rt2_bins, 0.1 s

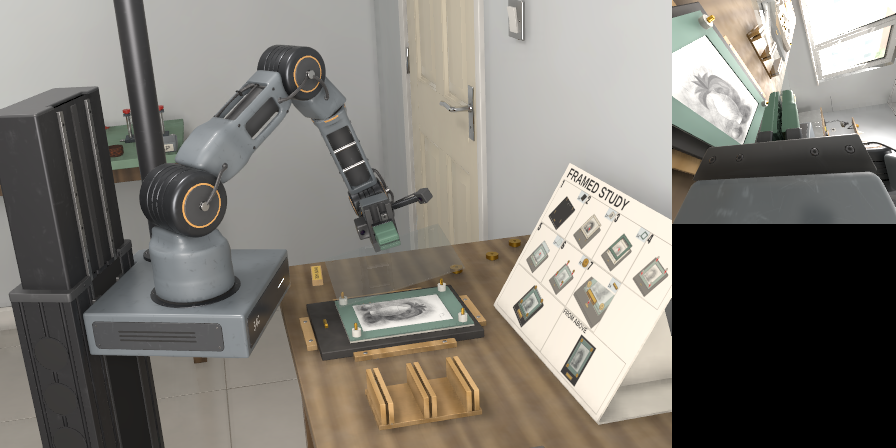R 382 176 142, 33 -93 -13, -15 -19 97, 2. Base. Camera 610 -1325 711, -20 92 -33, 98 19 -8

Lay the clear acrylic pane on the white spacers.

0 130 133 120 126 138 130 255 128 128 128
